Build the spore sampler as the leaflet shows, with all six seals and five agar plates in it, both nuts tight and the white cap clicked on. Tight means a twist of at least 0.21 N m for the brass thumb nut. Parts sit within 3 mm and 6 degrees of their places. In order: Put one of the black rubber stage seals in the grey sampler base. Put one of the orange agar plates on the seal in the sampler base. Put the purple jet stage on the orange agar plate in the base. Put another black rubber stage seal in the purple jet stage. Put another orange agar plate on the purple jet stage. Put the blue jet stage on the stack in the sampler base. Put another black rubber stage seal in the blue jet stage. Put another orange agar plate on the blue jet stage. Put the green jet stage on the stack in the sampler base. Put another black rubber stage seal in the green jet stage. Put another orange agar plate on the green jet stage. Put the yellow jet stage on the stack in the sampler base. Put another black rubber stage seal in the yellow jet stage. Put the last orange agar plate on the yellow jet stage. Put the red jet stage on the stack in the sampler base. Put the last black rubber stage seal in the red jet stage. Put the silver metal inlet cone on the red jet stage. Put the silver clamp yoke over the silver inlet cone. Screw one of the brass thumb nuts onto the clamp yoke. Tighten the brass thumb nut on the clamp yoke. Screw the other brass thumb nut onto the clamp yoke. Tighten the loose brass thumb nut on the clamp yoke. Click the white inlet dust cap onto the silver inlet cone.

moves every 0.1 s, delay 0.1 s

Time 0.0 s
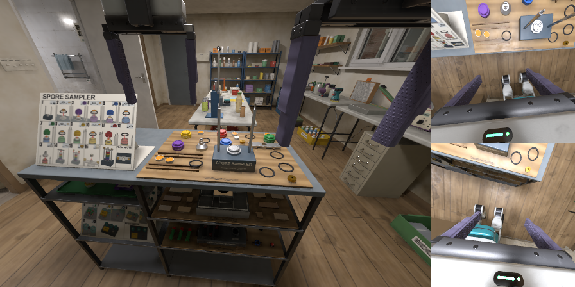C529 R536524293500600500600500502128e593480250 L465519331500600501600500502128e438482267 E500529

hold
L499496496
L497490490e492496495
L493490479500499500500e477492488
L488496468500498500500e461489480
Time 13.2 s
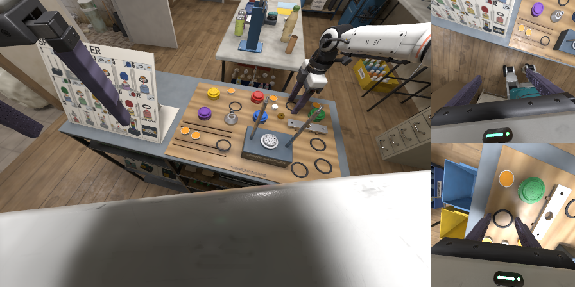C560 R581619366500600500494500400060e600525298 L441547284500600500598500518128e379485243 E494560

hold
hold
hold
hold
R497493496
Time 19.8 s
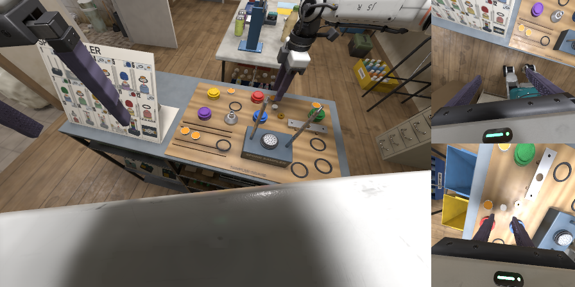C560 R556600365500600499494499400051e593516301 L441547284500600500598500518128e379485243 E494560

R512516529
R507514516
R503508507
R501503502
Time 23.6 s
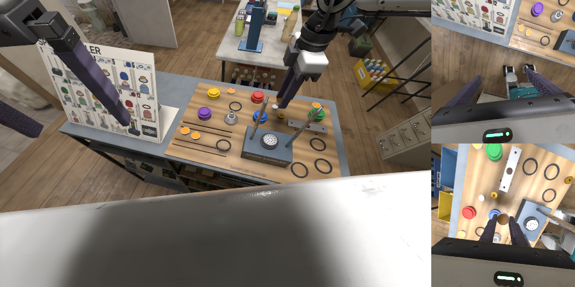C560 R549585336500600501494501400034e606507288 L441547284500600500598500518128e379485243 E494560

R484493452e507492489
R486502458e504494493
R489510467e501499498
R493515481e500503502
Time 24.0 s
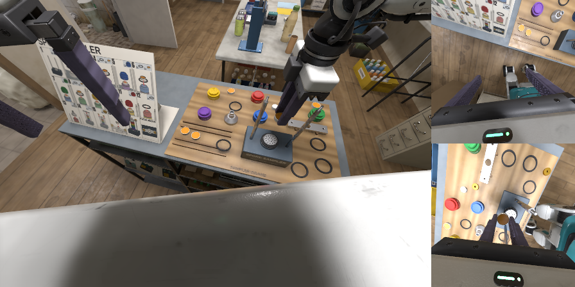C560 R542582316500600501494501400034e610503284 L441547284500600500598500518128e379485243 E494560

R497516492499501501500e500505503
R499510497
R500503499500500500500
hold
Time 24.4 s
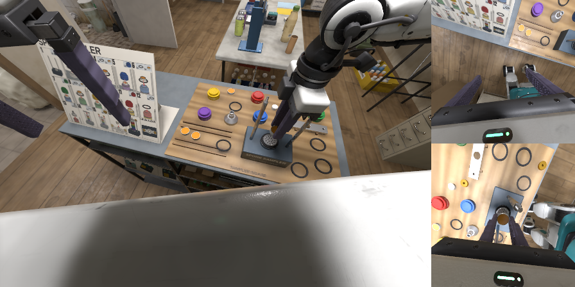C560 R540588310500600500493500400034e610505284 L441547284500600500598500518128e379485243 E494560

hold
R500500501
hold
hold
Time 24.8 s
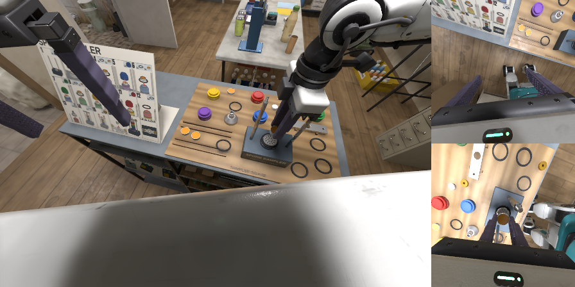C560 R541588310500600500493500400034e609505285 L441547284500600500598500518128e379485243 E494560

hold
R500507500
R500515500
R500521500
R500522501
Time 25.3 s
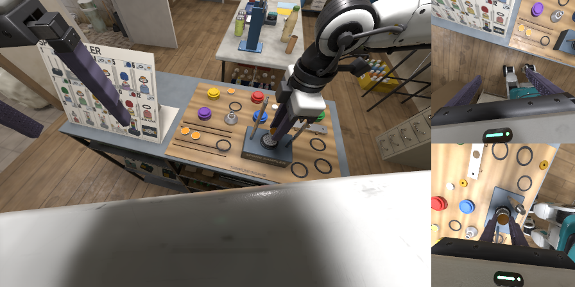C560 R541591310500600500493500400034e609506286 L441547284500600500598500518128e379485243 E494560

R500518500
R500511500500500500512
R500505500
hold
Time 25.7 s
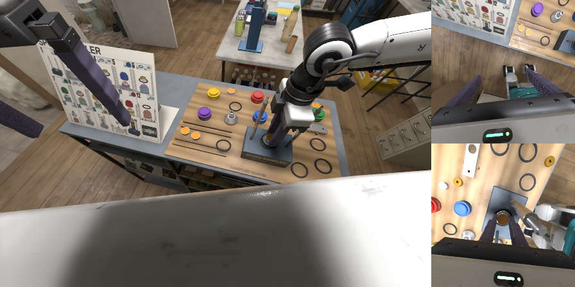C560 R541599310500600500493500400034e608509288 L441547284500600500598500518128e379485243 E494560

hold
hold
hold
hold
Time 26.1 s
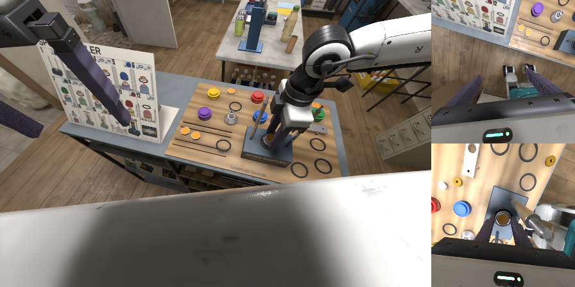C560 R541599310500600500493500400046e609510288 L441547284500600500598500518128e379485243 E494560

hold
R499490502
R498480505500499500500
R496477516500495500500e494489501
R492478530500490500500e486489508
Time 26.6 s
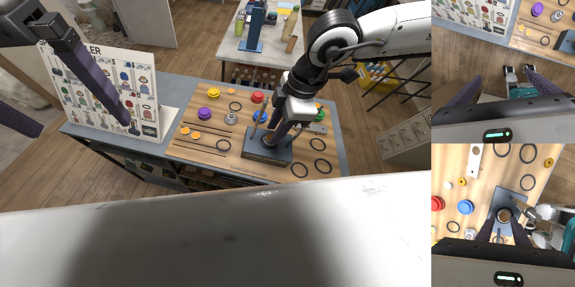C560 R540594312500600500495500400046e608508287 L441547284500600500598500518128e379485243 E494560

R486482540500487500500e478493516
R480487545500485500529e472497521
R472493543500485500500e464499525
R464499538501486500500
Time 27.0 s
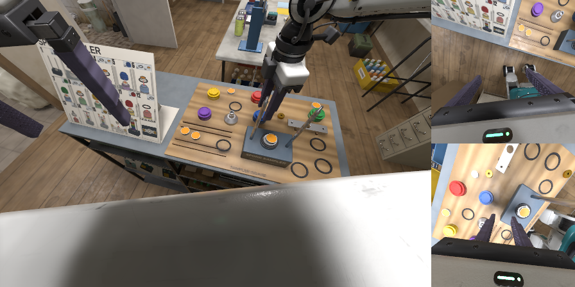C560 R533586330500600499516499401046e599505293 L441547284500600500598500518128e379485243 E494560

R457504530501486500500
R453507524501487500500
R451511519501488500500
R450514516501489501500
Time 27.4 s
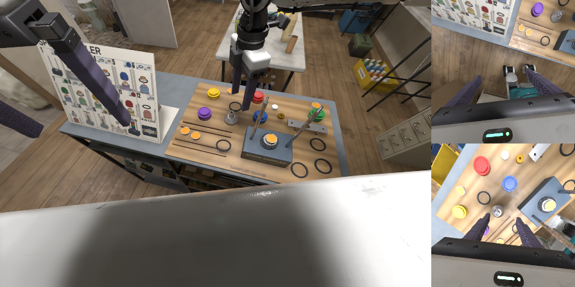C560 R513588343501600499536499407075e579507304 L441547284500600500598500518128e379485243 E494560

R450516515501490501500
R452518514501491501500
R456522512502492500500
R463524511502494500500
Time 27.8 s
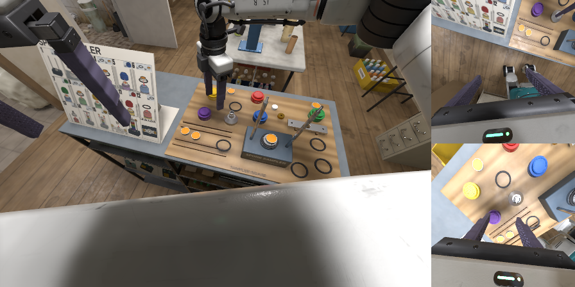C560 R492596349500600499549499413075e557515310 L441547284500600500598500518128e379485243 E494560

R477523507501496501500
R491519503501498501500
R498511502
hold
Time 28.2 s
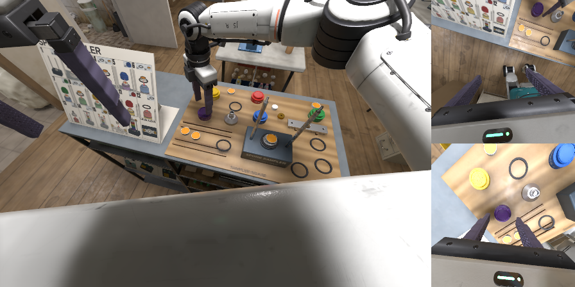C560 R483604351500600499554499416075e544522310 L441547284500600500598500518128e379485243 E494560

hold
hold
R501500500
hold
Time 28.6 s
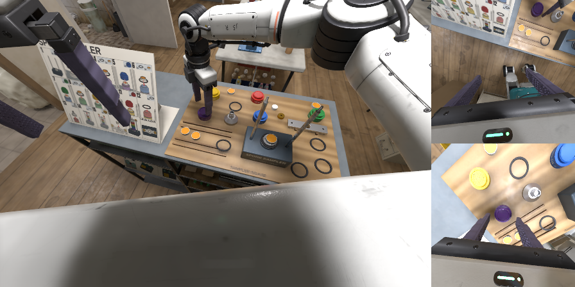C560 R483605351500600500554500416075e544523310 L441547284500600500598500518128e379485243 E494560

hold
hold
R501508501500497500500
R502517501500495500500
R501523501500496500500e496508500
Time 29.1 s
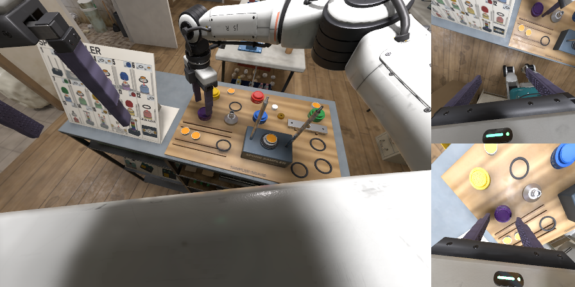C560 R483606351500600500555500417075e544524310 L441547284500600500598500518128e379485243 E494560

R500525500e496510500
R500520500
R500512500
R500506500
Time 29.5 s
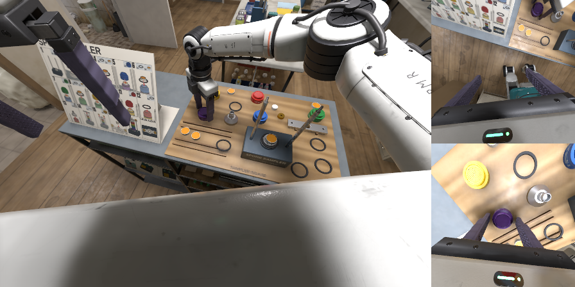C560 R484616351500600500558500419075e543528310 L441547284500600500598500518128e379485243 E494560

hold
hold
R500499500500500500477
hold
R500500500
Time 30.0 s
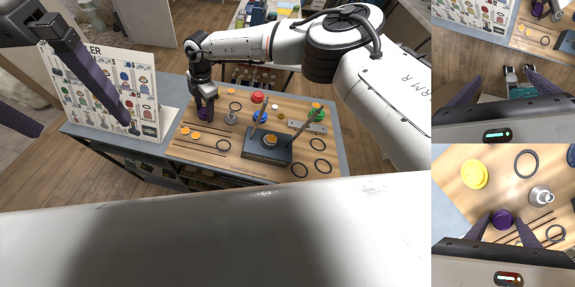C560 R484618351500600500558500419075e543529310 L441547284500600500598500518128e379485243 E494560

hold
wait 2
R500500500500500500493
hold
hold
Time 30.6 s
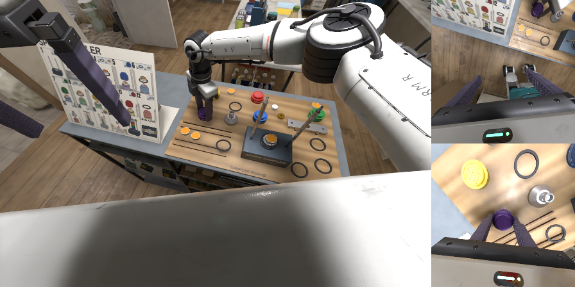C560 R484618351500600500558500419058e543529310 L441547284500600500598500518128e379485243 E494560

R501491500
R504480498500502500500
R513470495500504500500
R523465492500507500500
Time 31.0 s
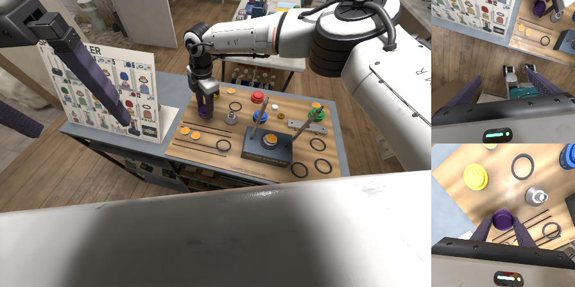C560 R484613351500600500557500418058e545526310 L441547284500600500598500518128e379485243 E494560

R532466489499509500500
R538470487499511499500
R540473485499512499500
R541474484499511500500
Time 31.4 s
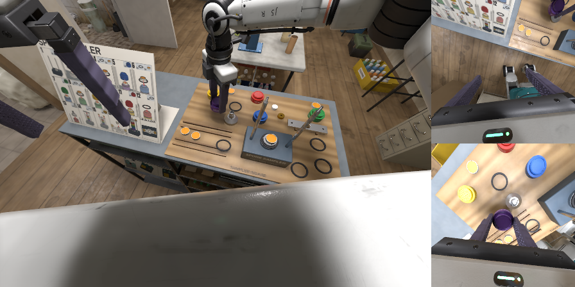C560 R500598346500600501544501410058e561515309 L441547284500600500598500518128e379485243 E494560

R543476484499511500500e543480485
R543478483499511500500e542482482
R542479481499511499500e541486480
R541479478499511499500e539488478
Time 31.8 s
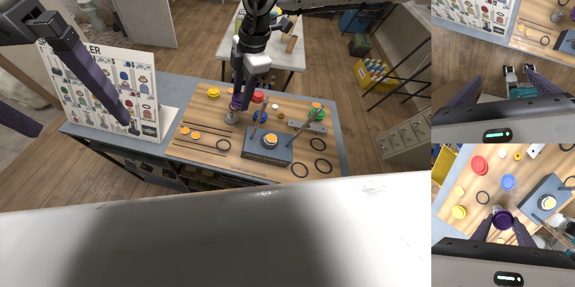C560 R518587339499600501528501404058e581506303 L441547284500600500598500518128e379485243 E494560

R539481474499511499500e539490475
R536484469499512499500e537493474
R530489462499513500500e534496473
R522496458499514500500e530498474
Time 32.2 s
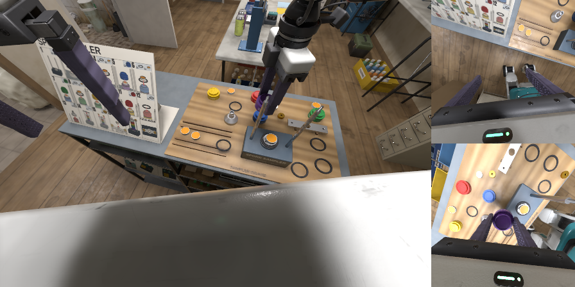C560 R535579327500600501511501401058e598502292 L441547284500600500598500518128e379485243 E494560

R515505461499512499500
R509511469498510499500
R504515482498506500500
R501515493499502500500
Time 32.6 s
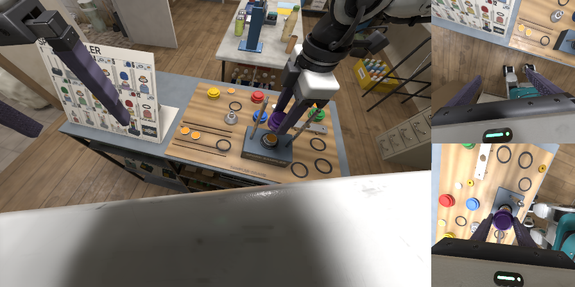C560 R540582312500600500494500400058e609502284 L441547284500600500598500518128e379485243 E494560

R500509498
R500503499
hold
hold
hold
